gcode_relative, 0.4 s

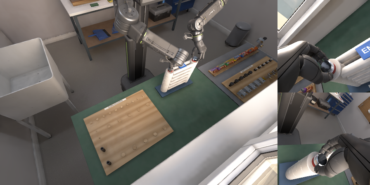R 496 -106 1032, 0 0 -100, -69 72 0, 27, tips 12 19 104, 20 58 105, 6 58 105, -9 34 55, -18 33 50. L 504 94 1031, 0 0 -100, -99 -11 0, 26, tips 13 -20 105, 20 -59 106, 5 -58 105, -8 -34 55, -18 -33 50. Base. Camera 885 -584 1642, -46 29 -84, 51 86 2

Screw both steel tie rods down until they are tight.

T1 G91 G1 X0.3 Y0.4 Z-0.6 A-0.2 B0.0 C-17.7 S9.6
T1 M100 (thumb) 1.3 9.0 -2.7
T1 M100 (index) -0.7 -4.2 -1.1
T1 M100 (middle) -0.5 -3.1 -1.1
T1 M100 (ring) 0.0 0.0 -1.7
T2 G91 G1 X0.2 Y0.2 Z-0.4 A-0.1 B0.1 C-17.9 S8.7
T2 M100 (thumb) 1.0 -12.7 -3.8
T2 M100 (index) -0.8 6.0 -1.8
T2 M100 (middle) 0.0 4.5 -2.0
T2 M100 (ring) 0.0 0.0 -2.0
T2 M100 (little) -0.2 0.0 -2.1
